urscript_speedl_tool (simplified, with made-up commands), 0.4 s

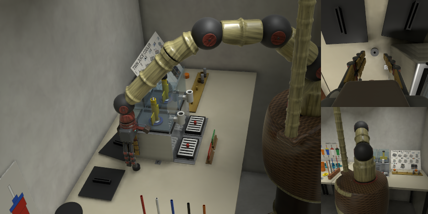R -219 1091 1181, 0 100 0, 28 0 96, 61. Base. Camera 1164, -6 58 81, 100 10 0

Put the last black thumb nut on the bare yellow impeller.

speedl(in_tool([-0.002, 0.000, 0.040, 0.00, 0.00, 0.00]), a=5)
rq_move(136)
set_base([0.000, 0.000, 0.000])
